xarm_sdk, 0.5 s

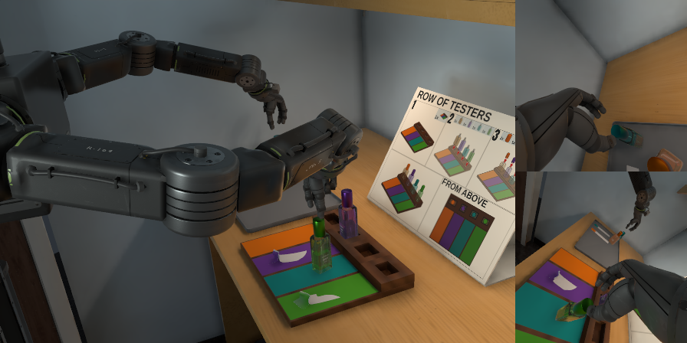R 573 -52 147, -1 1 -100, 4 100 1, 33, tips 12 16 105, 20 62 105, 6 62 105, -8 34 55, -18 33 50. L 623 511 144, 0 0 -100, -68 -73 0, 38, tips 12 -14 104, 20 -65 105, 5 -65 105, -8 -34 56, -18 -33 50. Base. Camera 343 -901 604, 13 91 -39, 97 -19 -12
right.set_servo_cartesian([572.6, -51.6, 147.4, 179.5, -0.8, 178.0])
right.set_gripper_position(347)
right.move_thumb(12.0, 16.4, 104.8)
right.move_index(19.7, 61.7, 105.4)
right.move_middle(5.6, 62.2, 105.3)
right.move_ring(-8.5, 34.1, 55.1)
right.move_little(-18.0, 33.1, 50.2)
left.set_servo_cartesian([623.0, 511.1, 144.1, 179.9, 0.3, -42.9])
left.set_gripper_position(404)
left.move_thumb(12.4, -14.1, 104.0)
left.move_index(19.7, -64.9, 105.1)
left.move_middle(5.3, -65.1, 105.1)
left.move_ring(-7.9, -33.8, 55.8)
left.move_little(-18.1, -32.9, 50.0)
base.move(0.0, 0.0, 0.0)

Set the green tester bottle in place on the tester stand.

right.set_servo_cartesian([571.3, -65.0, 121.5, 179.2, -0.8, 178.0])
right.set_gripper_position(230)
right.move_thumb(12.7, 23.0, 104.9)
right.move_index(19.8, 56.4, 105.4)
right.move_middle(5.6, 56.9, 105.3)
right.move_ring(-8.5, 34.1, 54.7)
right.move_little(-17.7, 33.3, 49.6)
left.set_servo_cartesian([621.9, 510.9, 144.8, 180.0, 0.2, -42.9])
left.set_gripper_position(406)
left.move_thumb(12.5, -13.9, 104.0)
left.move_index(19.7, -64.7, 105.0)
left.move_middle(5.2, -64.9, 105.0)
left.move_ring(-7.9, -33.8, 55.9)
left.move_little(-18.1, -32.8, 50.3)
